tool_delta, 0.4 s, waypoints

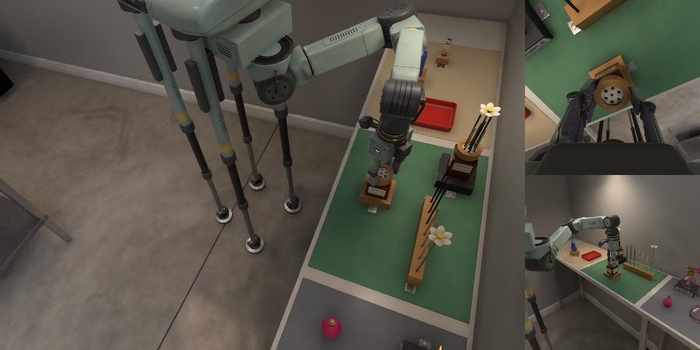R 210 765 537, 0 100 0, -79 0 -62, 54. Base. Camera 868, -10 81 58, 99 12 0

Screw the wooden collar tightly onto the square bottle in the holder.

R500500500500500499510 B500500500
